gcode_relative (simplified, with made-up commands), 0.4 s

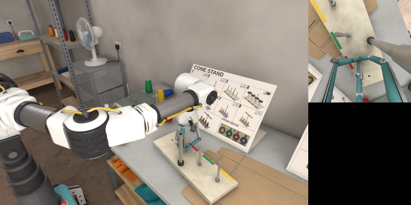R 554 -563 46, 2 4 -100, -43 90 3, 2, tips 0 -5 198, 8 2 199, -7 3 199. Base. Camera 73 -961 630, 55 67 -50, 75 -66 -6

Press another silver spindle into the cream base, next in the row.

G91 G1 X-0.3 Y-0.1 Z0.2 A0.0 B0.0 C0.0 S2.9
M100 (thumb) 0.0 -10.7 3.7
M100 (index) 14.9 6.0 5.4
M100 (middle) -16.8 7.7 7.1
M100 (base) 0.3 0.1 0.0
